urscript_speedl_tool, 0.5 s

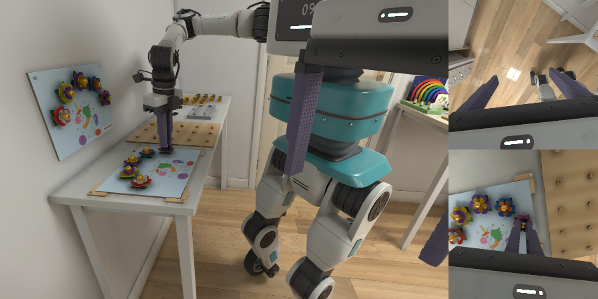R -188 306 657, -8 100 4, 43 0 90, 13. L 127 135 173, 0 100 0, -54 0 84, 128. Base. Camera 352, 1 45 89, 100 -2 0

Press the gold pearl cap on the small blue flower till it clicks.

speedl(in_tool([0.002, -0.001, -0.010, 0.00, -0.08, 0.00]), a=5) # right
rq_move(199) # right
speedl(in_tool([0.000, 0.000, 0.000, 0.00, 0.00, 0.00]), a=5) # left
rq_move(0) # left
set_base([0.000, 0.000, 0.000])
